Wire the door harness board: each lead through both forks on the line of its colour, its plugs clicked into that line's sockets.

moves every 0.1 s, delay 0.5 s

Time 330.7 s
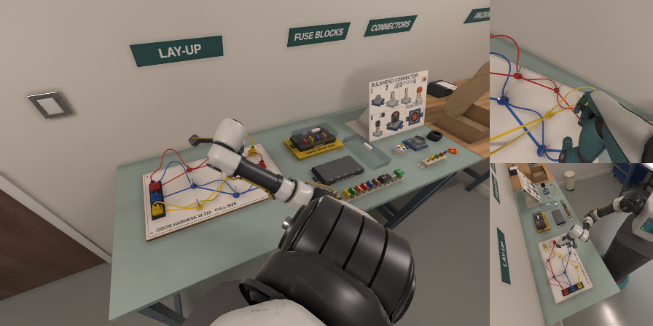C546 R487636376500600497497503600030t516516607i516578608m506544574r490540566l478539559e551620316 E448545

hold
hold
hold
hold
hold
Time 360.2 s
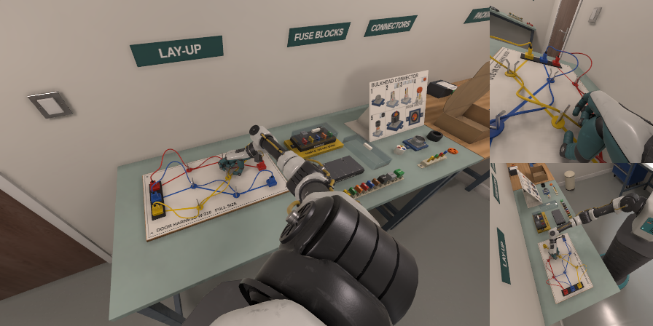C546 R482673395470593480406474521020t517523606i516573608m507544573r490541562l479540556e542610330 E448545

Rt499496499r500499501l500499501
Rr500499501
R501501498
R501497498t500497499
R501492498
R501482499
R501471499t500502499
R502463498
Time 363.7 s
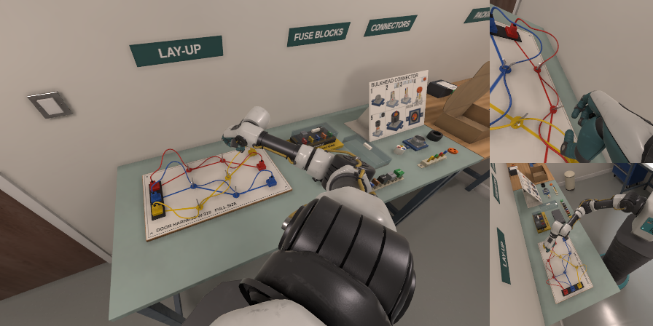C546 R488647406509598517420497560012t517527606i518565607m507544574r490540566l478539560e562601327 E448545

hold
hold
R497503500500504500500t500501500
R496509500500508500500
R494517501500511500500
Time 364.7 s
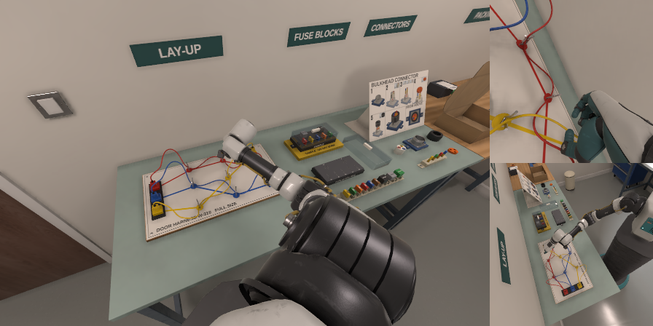C546 R490656411525594523434500575012t517528606i518566607m507544574r490540566l478539560e545619321 E448545

hold
hold
hold
Rt500504500i500496500
hold
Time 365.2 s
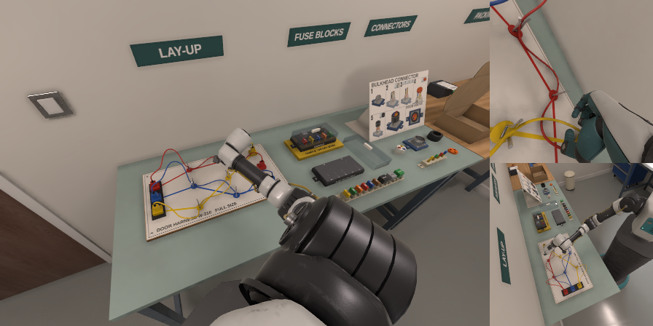C546 R490665412528594520442500582012t517528606i518566607m507544574r490540566l478539560e536624318 E448545

Rt500504500i500495500
Ri500495500
Ri500495500
Rt500502500i500495500
Rt501503500i501495500
Ri501495500
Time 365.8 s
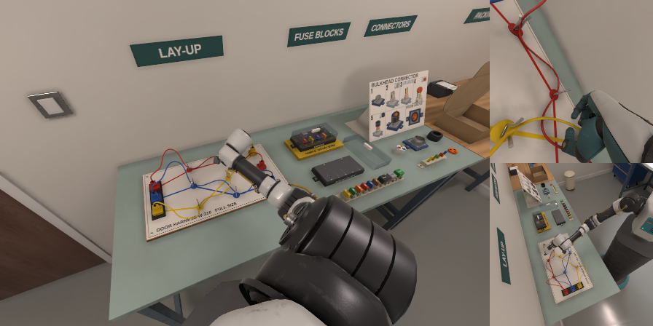C546 R490665412528594520442500582007t517531606i518563607m507544574r490540566l478539560e536624318 E448545

Rt500503500i500495500
Rt500503500i501495500
Rt500503500i501495499
Rt500503500i501496499
Rt500504500
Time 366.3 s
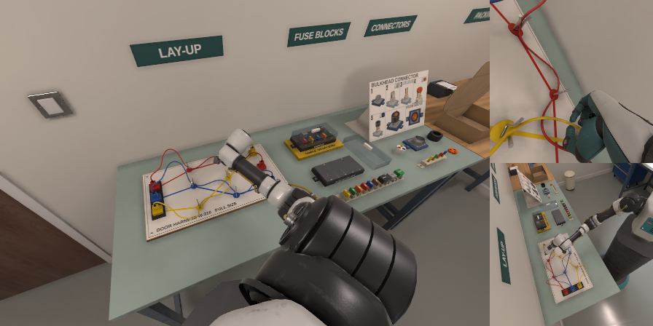C546 R490665412528594520442500582000t518535606i519555608m507544574r490540566l478539560e536624318 E448545

Rt500505500
Rt500505499
Rt500506499
Rt500506499i500497498
Rt501506499
Rt501502498i500498498
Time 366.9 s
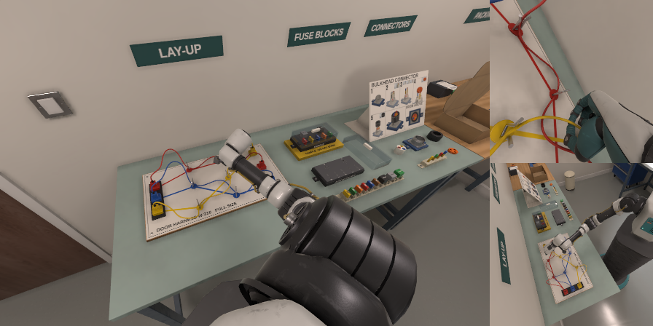C546 R490665412528594520442500582000t517539608i520550608m507544574r490540566l478539560e536624318 E448545

Rt501505496i501495496m500500499r500500499l501500499
Rt501507495i501493495m500500497r500500497l501501498
Rt502509495i502491495l501501497
Rt502509495m500500497r500500497
Rm500500497r500500497l500500498
Rm500500497r500500497l500500498
hold
Rt501505496i501496496r500501500
Rt501496498i500506498m500500502r500500502l500500502
Rt501489500i499513500m499501504
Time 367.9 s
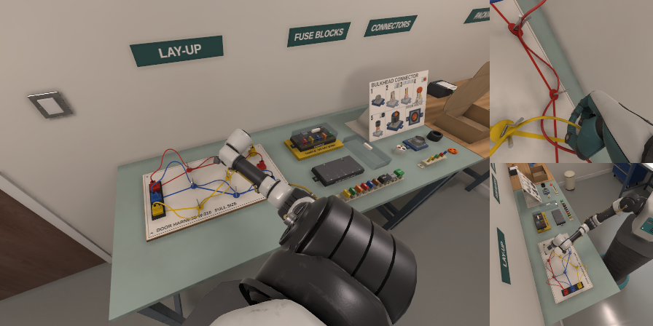C546 R490665412528594520442500582000t517541607i519551608m507544571r490540563l479540557e536624318 E448545

Rt500488502i498513501r500500502
Rm500500502r500500502l500500502
Rt500497500m500500502r500500502
Rt500499499r500500502l500500502
Rm500500501r500500502
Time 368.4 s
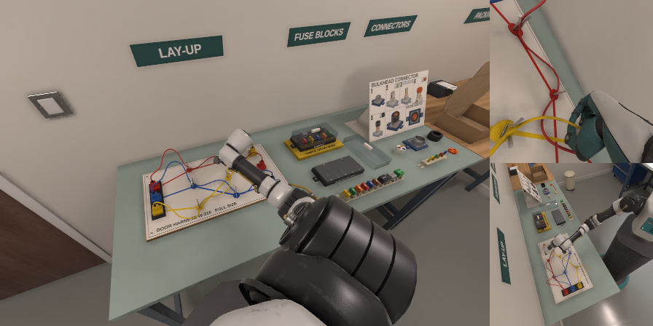C546 R490665412528594520442500582000t517539606i519554607m507544569r490540562l479540556e536624318 E448545

Rm500499501
hold
hold
R499495496
R498493494
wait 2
R500498499
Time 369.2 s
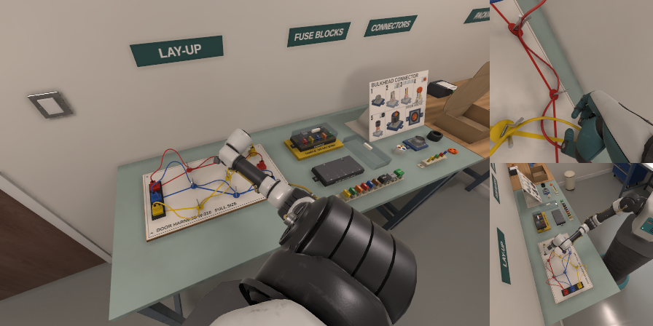C546 R490665412528594520442500582010t517529607i517565608m506543574r490540566l478540559e536624318 E448545

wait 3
Rt500505500i501495500
hold
Ri501494500
Ri500494500
Rt500501500i500495500
Rt500502500i500494500
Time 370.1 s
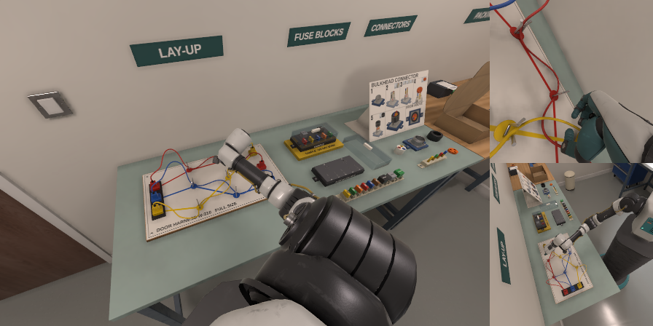C546 R490664411528594520442500582010t517529607i517565608m506543574r490540566l478540559e537624317 E448545

Rt500503499i501494499
Rt500503500i501494499
Rt500503500i501495499
Rt500504500i501495498
Rt500505499
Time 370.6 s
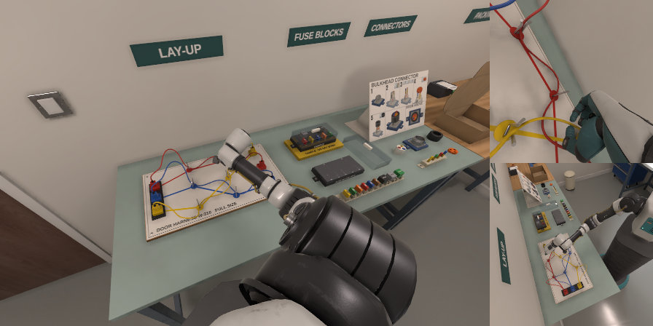C546 R490664411528594520442500582001t517534607i518557608m506543574r490540566l478540559e537624317 E448545

Rt500503498
Rt500506496i501493495m500500497r500500498l501500498
Rt501508495i502491494r500500497
Rm500500497l501500497
Rm500500497r500500497
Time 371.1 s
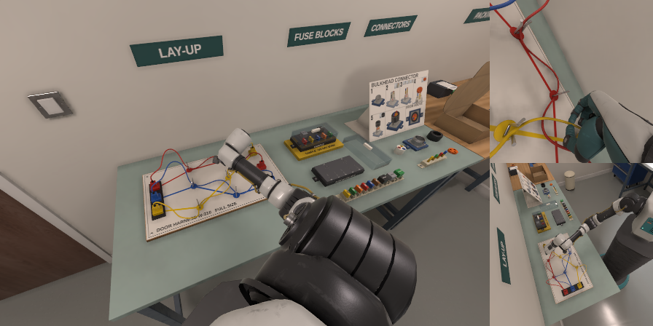C546 R490664411528594520442500582000t518537607i519552609m506543574r490540566l478540559e537624317 E448545

Rt500508496m500500497r500500497l500500498
Rm500500497r500500497l500500498
Rm500500497r500500497l500500498
Rm500500497l500501498
R500500499500500501500m500500497r499501497l500501498
R501504501498499503500m500500497l500501498
R502510503496498505500m500501498
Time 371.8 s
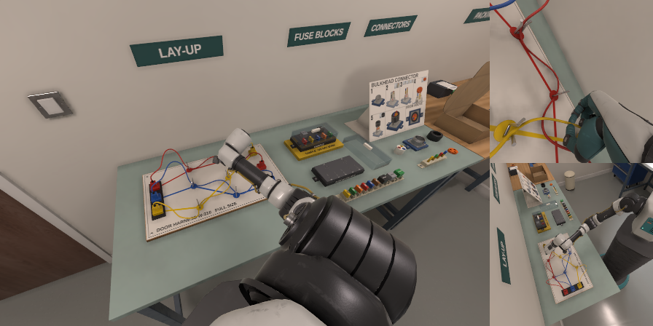C546 R490664411528594520442500582000t518537607i519551608m506543569r491540561l479540555e537624317 E448545

R503515505495498508500r500501499l500501499
R502517505495498508500m500501499
R502516503497498505500r500502499
R500512501498499503500
R499508499
